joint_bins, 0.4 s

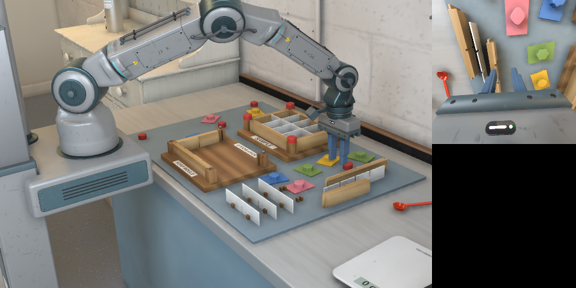R joints 39 61 24 71 -26 53 -12, 633 -281 80, 0 0 -100, -2 100 0, 30. Torso joints 548. Base. Camera -344 -1344 742, 46 80 -39, 85 -52 -5

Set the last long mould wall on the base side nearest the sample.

128 136 128 111 130 138 120 70 128 128 128 128
